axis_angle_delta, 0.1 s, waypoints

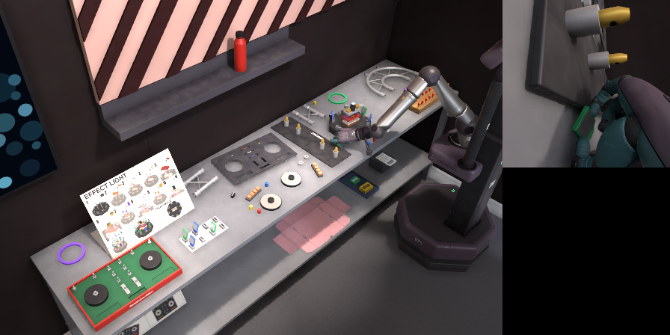R 494 469 5, 65 -18 -74, 46 86 20, 16, tips 16 24 106, 18 67 107, 7 43 68, -10 40 61, -21 40 55. Base. Camera -720 2075 1588, 57 -48 -67, -65 -76 -1

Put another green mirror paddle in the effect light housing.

position: -0.3 0.0 0.2; rotation: -0.94 0.08 0.33 0.7; gripper: 1.2; thumb: 0.1 0.2 -0.1; index: 0.0 -0.3 -0.1; middle: 0.0 0.1 -0.4; ring: -0.1 0.0 -0.2; little: 0.0 0.1 -0.3
base: 0.0 0.0 0.0
